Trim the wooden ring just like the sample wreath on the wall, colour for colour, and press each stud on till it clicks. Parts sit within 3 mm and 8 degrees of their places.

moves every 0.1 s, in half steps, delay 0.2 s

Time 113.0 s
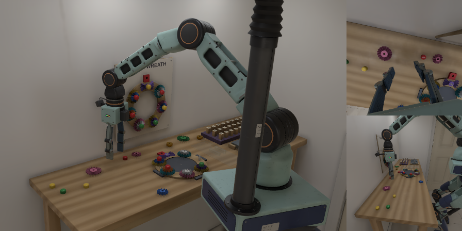C521 R451657574500600500545500589066e518542539

R444508472500536500500
R451520475500534502500
R463530481500530502500
R474530487500524500500
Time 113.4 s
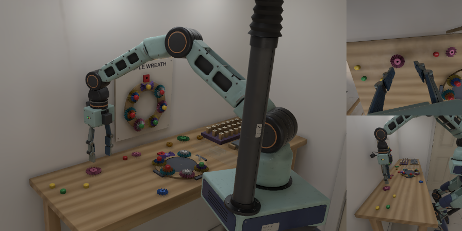C521 R439659568500600500567500574066e509549535

R485520493502516500500
R494508499
hold
hold
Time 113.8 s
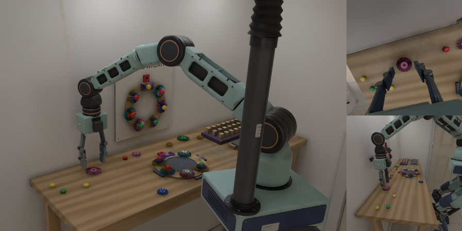C521 R435663566500600500576500565066e505553533

R502512500
R502524500
R500528500
R498524500
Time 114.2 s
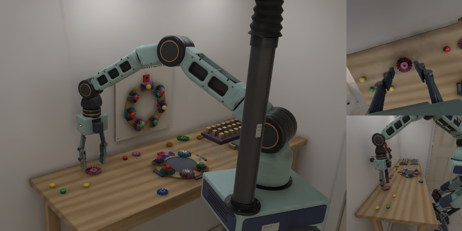C521 R435666566500600500576500565066e505554533

R500516500
R500510500
hold
R500500500
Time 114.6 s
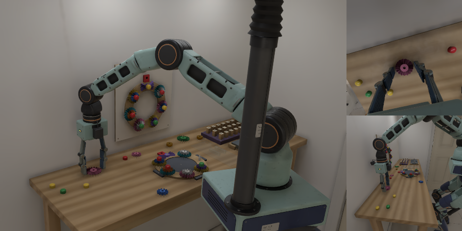C521 R435669566500600500576500565066e504556534

R500498500500500500485
hold
R500500500
hold
R500498500
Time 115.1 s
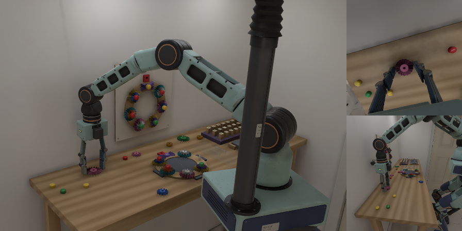C521 R435669566500600500576500565055e504556534

R500478500
R504454501500500500495
R519446505
R541452511e537454508
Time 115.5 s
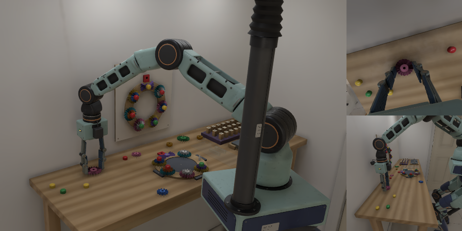C521 R435666566500600500576500565054e505553533

R566468519
R587480525
R597490527
R599496527
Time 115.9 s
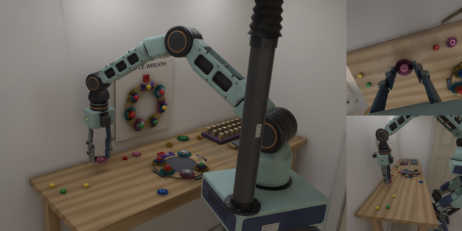C521 R446657570500600501576500565054e516541535

R599500527
R595500527
R597500527
R597500527
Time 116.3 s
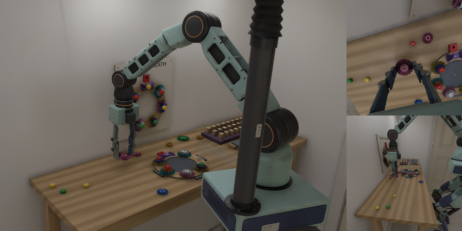C521 R467657575499600500576500565054e528532537

R597500527
R597500527
R599500527
R598500529
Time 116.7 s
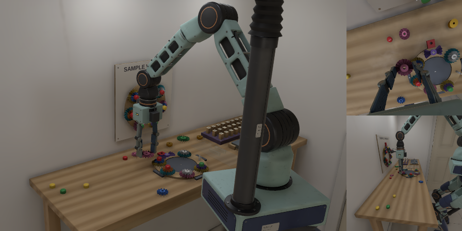C521 R488657581500600500576500565054e539527539

R596500529
R599500527
R597500525
R595500527
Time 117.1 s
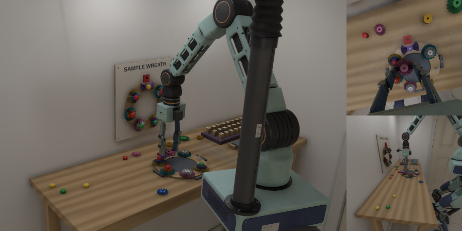C521 R510657588500600500576500565054e550523540

R585504525
R574510521
R552510515
R531508509
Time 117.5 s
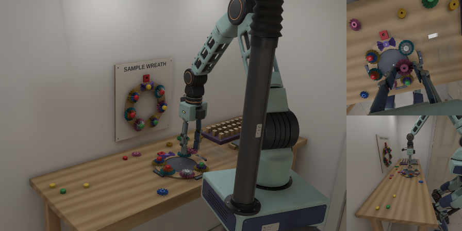C521 R530657593500600500576500565054e559522542

R513506504
hold
hold
hold
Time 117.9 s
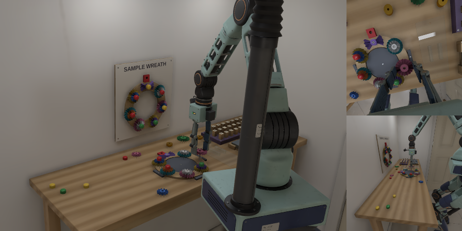C521 R536659595500600500576500565054e560522543

R500506500
R500514500
R500522500
R500528500
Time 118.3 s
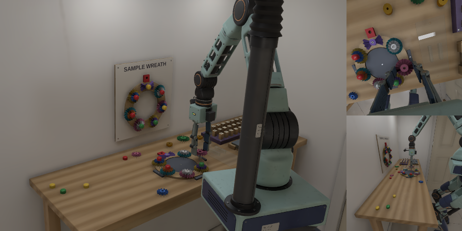C521 R536660595500600500576500565054e560523544

R500530500
R500526500
R498516500
R500508500
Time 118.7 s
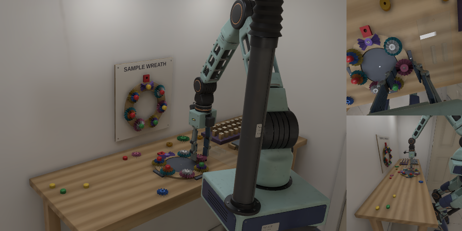C521 R536666595500600500576500565054e559526547

R500502500
hold
hold
R500500500500500502510
hold
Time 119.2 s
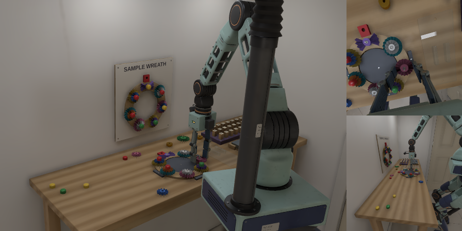C521 R536667595500600500576500565054e558527548

R500500500500500500500
hold
R500490500
R500470500
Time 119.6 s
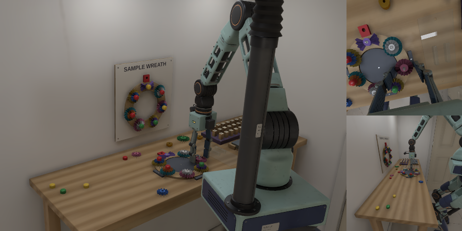C521 R536667595500600500576500565064e559527548

R495458491
R486458473
R472468452
R459478432
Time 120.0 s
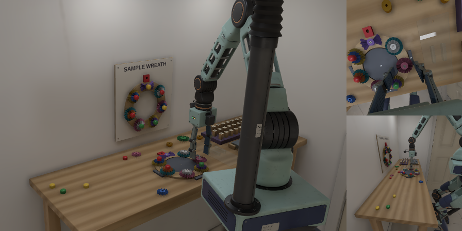C521 R535661593500600500576500565064e560522542

R453490421500500500485
R450496416
R450498416498500500500
R450500416
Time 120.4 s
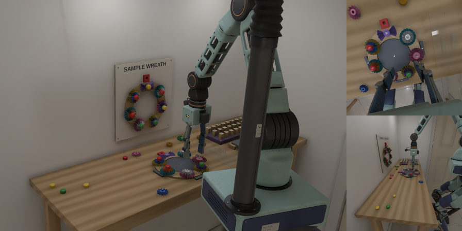C521 R526657578500600501576500565060e555517532

R448500414
R450500414
R448500414
R450500416
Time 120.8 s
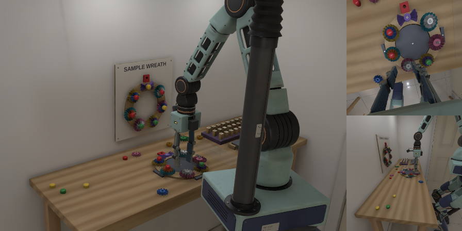C521 R515657560500600500576500565049e550514524

R453508421
R459522430
R467530444
R478528464500500500500
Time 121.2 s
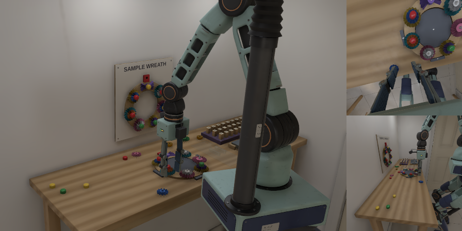C521 R504658542500600500576500565049e543514518

R489520480
hold
R500502500
hold
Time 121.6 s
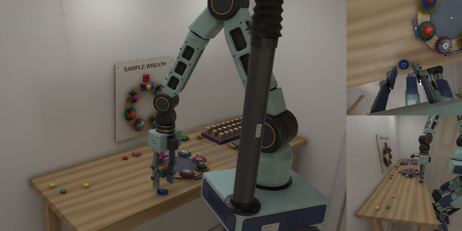C521 R500663535500600500576500565049e538516517

hold
R500510500
R500522500
R500528500
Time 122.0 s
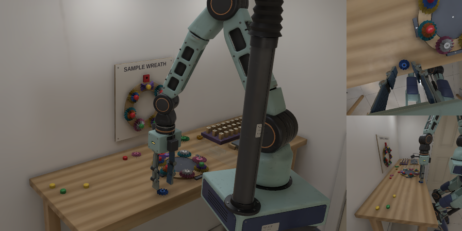C521 R500663535500600500576500565049e538516518

R500524502
R500516500
R498508500
hold
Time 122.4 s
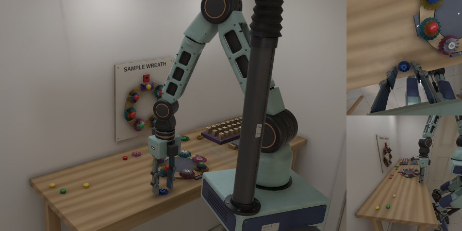C521 R500669535500600500576500565049e534519520

R500500500
R500500500500500500485
R500500500
hold
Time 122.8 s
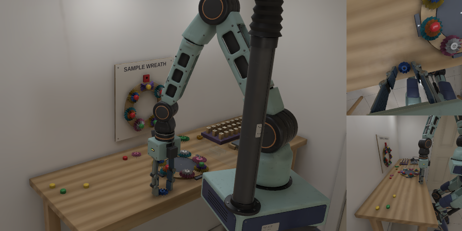C521 R500669535500600500576500565049e533519520

hold
R500496500500500500495
R500476500
R504456503
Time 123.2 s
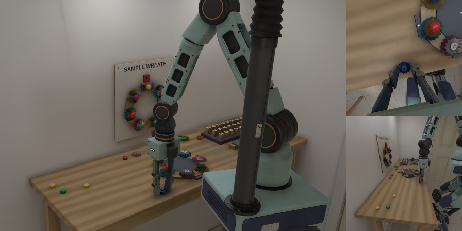C521 R500669535500600500576500565037e533519520

R511448516
R520454534
R533468558
R546480577
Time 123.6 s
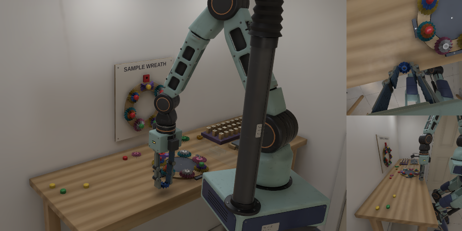C521 R501660537500600500576500565037e543514517

R552490586
R550498586
R550502584
R550500586
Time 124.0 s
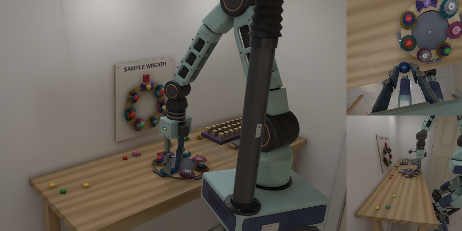C521 R511656554500600500576501565037e550514523

R550500584
R552500584
R550500584
R548500583
